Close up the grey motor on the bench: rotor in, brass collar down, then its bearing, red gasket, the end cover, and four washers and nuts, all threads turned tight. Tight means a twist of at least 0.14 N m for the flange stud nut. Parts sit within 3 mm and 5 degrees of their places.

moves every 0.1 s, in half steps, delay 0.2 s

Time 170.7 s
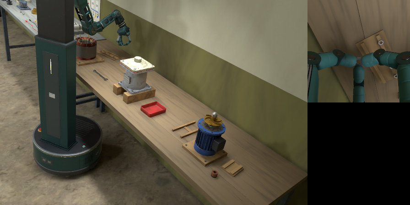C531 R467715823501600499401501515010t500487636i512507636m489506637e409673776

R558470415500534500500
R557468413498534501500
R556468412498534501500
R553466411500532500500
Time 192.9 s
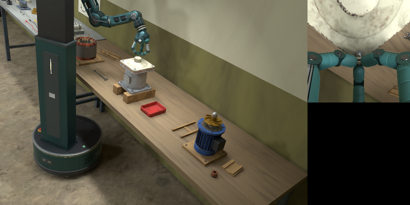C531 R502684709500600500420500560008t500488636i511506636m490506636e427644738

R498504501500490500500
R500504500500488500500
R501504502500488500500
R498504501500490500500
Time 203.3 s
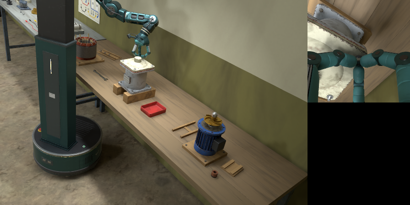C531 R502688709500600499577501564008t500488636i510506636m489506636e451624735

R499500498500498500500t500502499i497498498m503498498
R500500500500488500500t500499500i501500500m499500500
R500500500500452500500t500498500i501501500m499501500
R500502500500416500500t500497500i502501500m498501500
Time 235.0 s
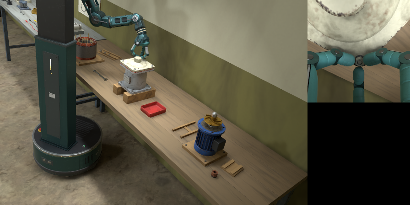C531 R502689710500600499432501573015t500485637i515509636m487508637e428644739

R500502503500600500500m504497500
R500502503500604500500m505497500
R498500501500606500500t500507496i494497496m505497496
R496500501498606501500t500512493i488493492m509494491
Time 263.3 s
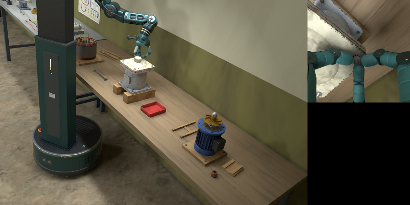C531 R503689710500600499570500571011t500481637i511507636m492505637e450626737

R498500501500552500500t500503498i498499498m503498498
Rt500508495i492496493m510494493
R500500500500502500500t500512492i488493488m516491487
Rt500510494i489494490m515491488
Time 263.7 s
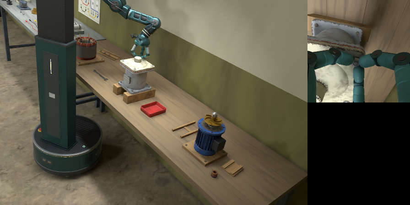C531 R503690710500600499595500532010t500482636i508505636m490506636e458614732

Ri489494491m514492489
hold
hold
hold
hold
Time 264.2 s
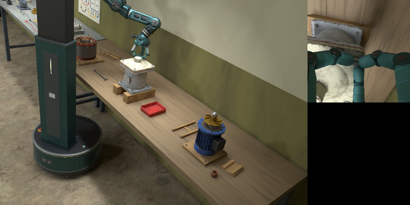C531 R503690710500600499595500532009t500482636i508505636m490506637e458614731

Rm514491488
hold
Rt500511493i488494490m515491487
Ri488494490m515491487
Rt500506497i494497495m508495494
R498498501500496500500t500499500i499500500m501500500
Ri501500500m499500500
Rt500498500i502501500m498501500
Rt500498500i503502500m498501500
Rt500498500m498501500
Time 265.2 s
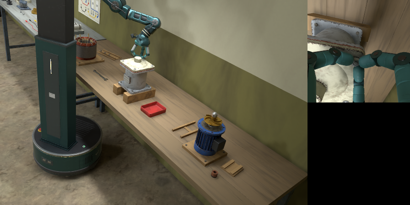C531 R503690710500600499594500534010t500481637i508505636m490506637e458615732

Rt500499500
Rt500497500i505503500m495503500
Rt500499500i506504501m494503500
Rt500501500
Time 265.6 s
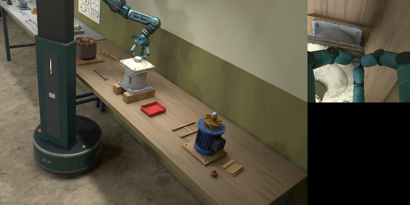C531 R503690710500600499594500534016t500479636i511506636m488507637e458615732

R500500500
hold
hold
hold
hold
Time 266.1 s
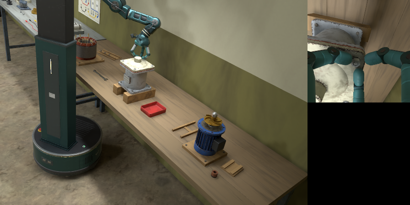C531 R503690710500600499594500534024t500480636i517510637m482510637e458615732

R498498497500460500500t500502499i498499498m502499498
R495498494500418500500t500502500i499499500m502499500
R493500498501400502500t500502499i497498498m503498498
R494498502498396501500t500504498i494497497m506497497
R496500501498396501500t500500501i500500501m500500501
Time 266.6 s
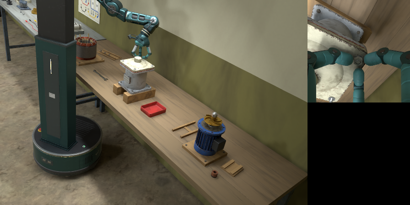C531 R503689709500600500574500567021t500481636i516509636m484509636e453622734

R497500500500398500500t500499501i502501501m499501501
R500500500500400500500i503502502
R499500498500404500500
R498500501500412500500
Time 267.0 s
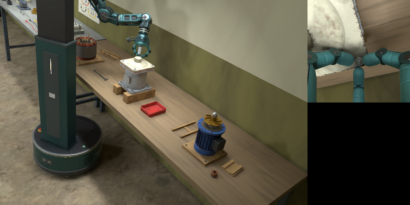C531 R502689709500600500507500600019t500482636i515509636m485509636e440635739

R498500501500424500500
R499500498500452500500
R499500498500480500500
hold
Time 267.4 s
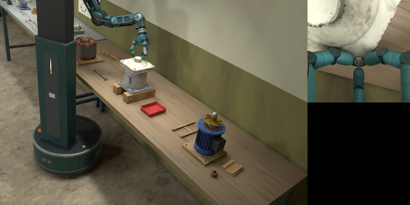C531 R502689709500600500448500586020t500481636i516509636m484509636e430642739

hold
hold
hold
R498500501500504500500t500505500i496498500m504498500
R498500501500514500500
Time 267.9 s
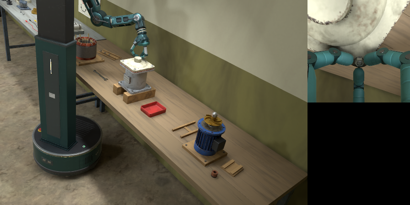C531 R502689709500600500444500583020t500481636i516509636m484509636e429643739

R498502501500546500500t500505500i496497500m504498500
R500500500500578500500t500504500i496497500m504498500
R501500502500594500500t500499500i496497500m504498500
R501500502500596500500t500500499i499499499m501500499
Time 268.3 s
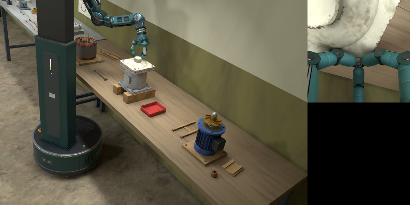C531 R502689709500600500459500591012t500486636i512507637m488507636e431642740

R501502502500596500500t500505496i493496494m506496495
R500502500500596500500t500511493i488493489m512493490
R502500499500598500500t500513491i485491486m516491486
R500500500500590500500
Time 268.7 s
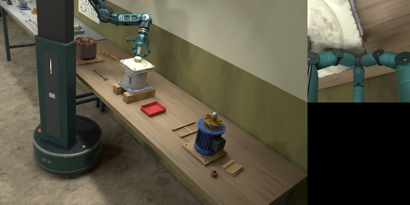C531 R502689709500600500528500596009t500486636i510506636m489506636e442634739

R500500500498556501500
R500498500501520502500
R500498500500504500500
hold
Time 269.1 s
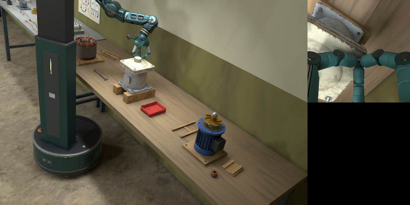C531 R502689709500600499577500563009t500487636i510506636m489506636e452624735

hold
hold
hold
hold
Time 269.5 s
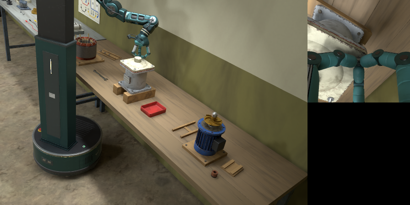C531 R502689709500600500579501562008t500488636i510506636m489506636e452623735

R502500499
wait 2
R502500499500498500500t500508494i488493490m512493490
R502500499500488500500t500503498i496497497m504497497
R503500500502452499500t500499500i501500500m499500500
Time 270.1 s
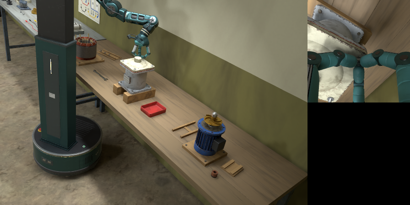C531 R502689709500600500578501562008t500488636i510506636m489506636e452623735

R503500500502416499500t500498500m499501500
R500500500500398500500t500498500i502501500m497502500
R500502500498394501500t500498500i502501500
R500502500500394500500t500497500i502501500m497502500
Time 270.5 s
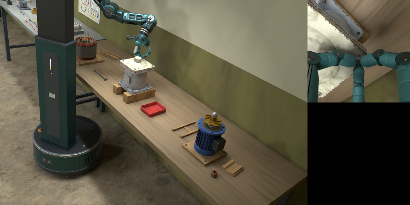C531 R502689709500600501554499584010t500486636i511506636m489506636e447629737

R497502500500396500500t500498500i502501500
R497500500499396498500i502501500
R497500500499396498500
R499500498500396500500
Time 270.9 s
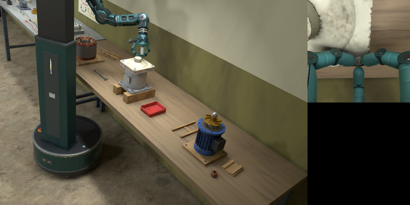C531 R502689709499600500478499598016t500483636i514508636m486508636e435640739

R499500498500404500500
R500500497499440498500
R500500500499478498500t500499501
hold
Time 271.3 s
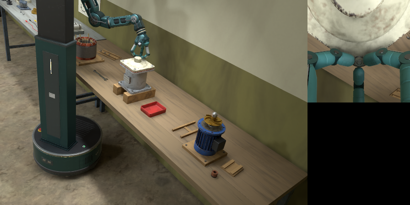C531 R502689709499600500417500556017t500483636i515509636m485509636e426644738

hold
hold
R499500498m500500501
R499502498501500502500
R498502497
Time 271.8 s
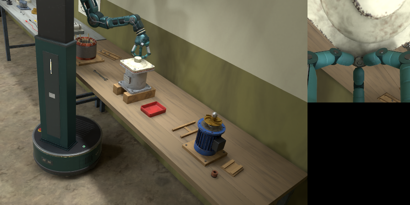C531 R502689709500600499412501547018t500482637i515509636m485509636e425645738

hold
R498500501
hold
hold
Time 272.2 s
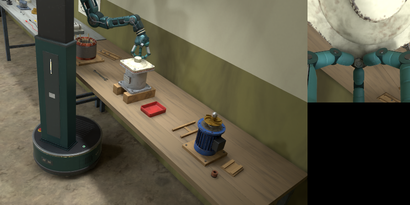C531 R502689709500600500412500547018t500482637i515509636m485509637e425645737

R500500500500542500500
R501500502500582500500
R501498502499598498500
R501498502499594498500
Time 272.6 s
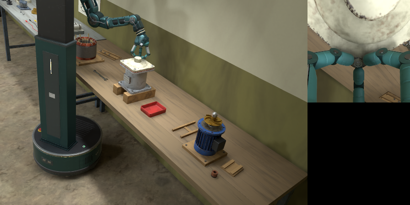C531 R502690709499600500418499557018t500482637i515509636m485509637e426644738

R503500500500558500500
R502500499500520500500
hold
R500498500
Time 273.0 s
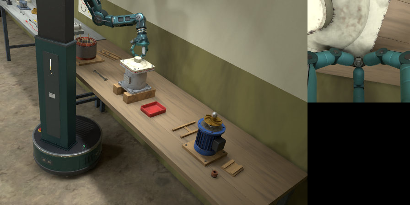C531 R502689709500600500466500594018t500482637i515509636m485509637e432641740

R500498500500500500500t500503500i498499501m503498500
R501500502500502500500t500505500i496498501m505497500
R500500500500512500500t500505500i496498500
R500500500500548500500t500505500i495497500m505497500
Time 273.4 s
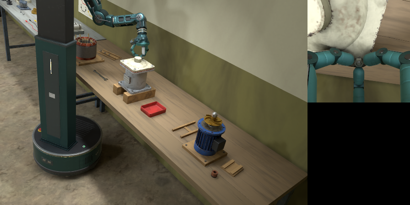C531 R502689709500600500468500595018t500482637i515509636m485509637e432641740

R500500500500586500500t500500499i495497499m501500499
R500500500500604500500t500504496i494496495m507496494
R500502500501606502500t500509493i488493489m513493488
R502502499501606502500t500512491i484491485m518490484
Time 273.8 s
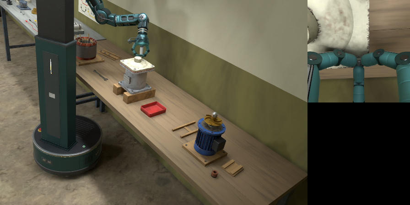C531 R502689709500600500502500600009t500487637i511506638m489506638e438638739

R500500500498600501500m517490485
R500498500498564501500
hold
hold
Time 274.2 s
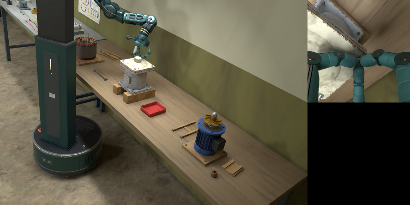C531 R502689709500600500572500570008t500488636i510506636m489506636e450626736

Rt500508495i489493490m513492490
R500498500500500500500i489494491m512493490
hold
Rt500504498i494497496m507496496
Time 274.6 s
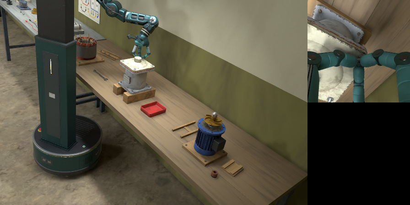C531 R502689709500600500578500562008t500488636i510506637m489506637e452623735

R500500500500496500500t500500499i499500500m501500500
R500500500502472499500t500499500i501500500m499500500
R500502500502432499500t500498500i502501500m498501500
R498502501500406500500t500497500m497502499
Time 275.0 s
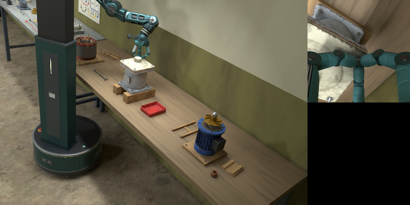C531 R502689709499600500576500565008t500487636i511506637m489506637e452623735

R498502501499396498500t500497500i503502500m497502500
R498502501499394498500t500497500
R500500500500394500500
R499500498500396500500m499501500
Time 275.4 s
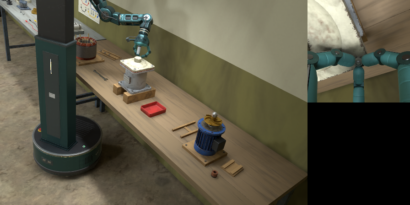C531 R502689709500600501517499598015t500484636i513508637m486508636e442634739

R499500498499396498500t500500501
R497500500499396498500
R497500500500394500500
R499500498500420500500
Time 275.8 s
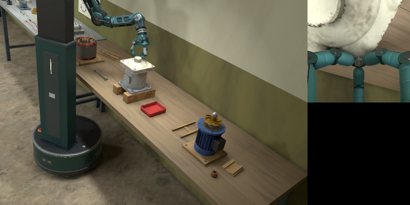C531 R502689709500600500451500587017t500483636i514508637m485508637e430642739

R500498497499460498500
hold
hold
hold
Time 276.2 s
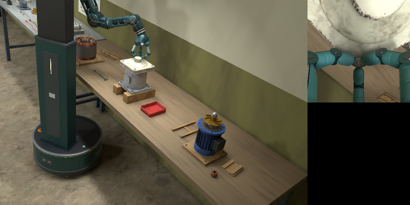C531 R502689709500600499411500547018t500483637i514508637m485509637e425645737

hold
hold
R500500503
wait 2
R500500500
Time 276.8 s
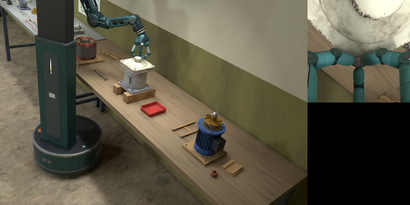C531 R502689709500600500412500547018t500483637i514508637m485509637e425645737

hold
R500500500500506500500
R500500500500534500500
R499500498500564500500
R502500499500576500500
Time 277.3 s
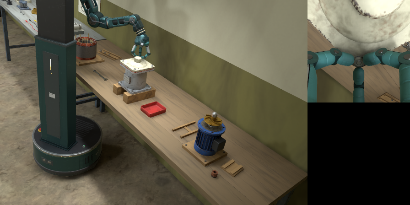C531 R502689709500600500412500548018t500483637i514508637m485509637e425645738

R503500500500580500500
R501500502500580500500
R500500500500576500500
R500498500500548500500
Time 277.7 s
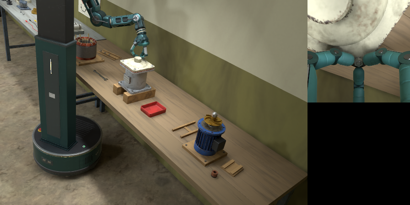C531 R502689709500600500449500586018t500483637i514508637m485509637e430643739

hold
hold
R500500500
Rt500503500i497498500m503499500
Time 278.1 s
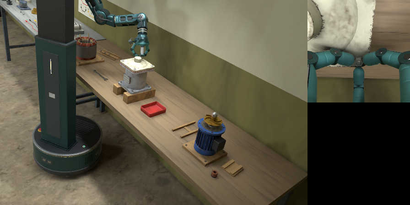C531 R502689709500600500483500598018t500483637i514508637m485509637e434640740

R500500500500502500500t500505500i495497500m504497500
R500500500500510500500t500505500
R501500502500542500500t500505500i495497499m505497500
R501500502500576500500t500499500i499500499m505497500
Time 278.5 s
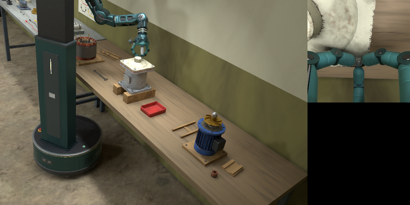C531 R502689709500600500483500599013t500485637i512507637m487508637e435640740

R501502502500590500500t500503497i494497495m505497496
R501502502501594502500
R500502500501594502500i495497497m503498496
R500500500498588501500i495497497
